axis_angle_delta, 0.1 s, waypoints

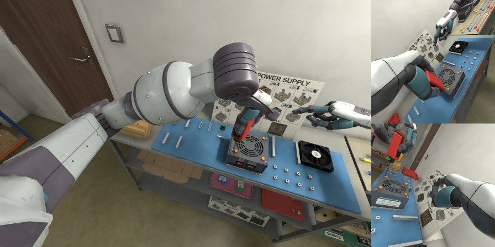R 664 -355 1045, 23 41 -88, 44 76 48, 0, tips 44 96 117, 40 136 149, 7 50 80. L 516 -83 1128, 2 2 -100, -81 58 0, 36, tips 20 -28 153, 30 -84 154, 5 -85 154. Base. Head 14 48. Camera 138 20 1517, 65 16 -75, 25 -97 0

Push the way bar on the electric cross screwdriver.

right position: 0.1 0.0 0.0; thumb: 0.0 0.0 0.0; index: 0.0 0.0 0.1; middle: 0.0 0.0 0.0
left position: 0.1 0.1 -0.8; rotation: 0.88 -0.21 -0.43 0.6; gripper: 2.2; thumb: 0.3 -2.9 -0.8; index: 0.0 1.8 -0.5; middle: 0.1 1.2 -0.4
base: 0.0 0.0 0.0
